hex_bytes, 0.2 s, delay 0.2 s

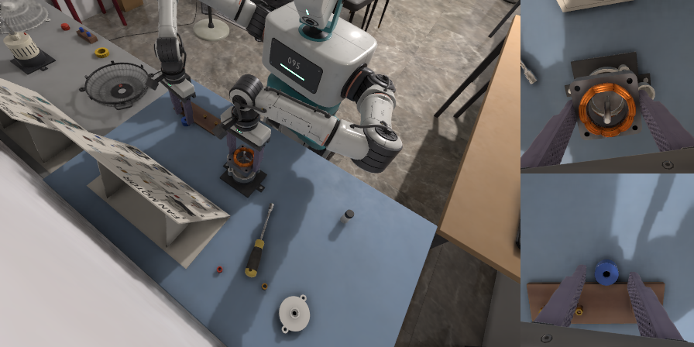R -222 724 674, 0 100 0, -71 0 70, 56. L 2 658 448, 1 100 0, -81 0 59, 79. Base. Camera 1715, 7 85 52, 100 -8 0

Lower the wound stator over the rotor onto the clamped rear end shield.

8008008008008008008F78078018AF800800800756800800800
